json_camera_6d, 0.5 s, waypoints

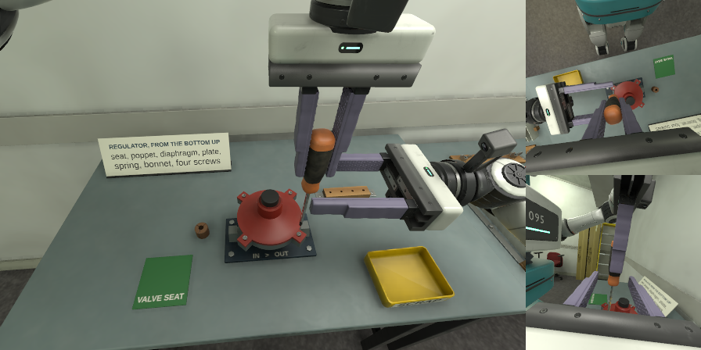R 76 12 335, -100 0 0, 0 -72 70, 71. L 70 -14 310, 0 69 72, -100 0 0, 29. Base. Head 0 46. Camera 489, 0 -70 -72
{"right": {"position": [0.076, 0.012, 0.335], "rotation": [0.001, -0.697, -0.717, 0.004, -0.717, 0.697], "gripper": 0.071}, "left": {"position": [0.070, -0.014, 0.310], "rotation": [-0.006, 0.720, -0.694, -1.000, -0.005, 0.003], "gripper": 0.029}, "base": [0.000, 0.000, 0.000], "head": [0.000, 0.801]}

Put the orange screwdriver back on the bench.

{"right": {"position": [0.071, 0.012, 0.335], "rotation": [0.001, -0.697, -0.717, 0.000, -0.717, 0.697], "gripper": 0.033}, "left": {"position": [0.070, -0.014, 0.310], "rotation": [-0.004, 0.720, -0.694, -1.000, -0.004, 0.002], "gripper": 0.000}, "base": [0.000, 0.000, 0.000], "head": [-0.003, 0.800]}
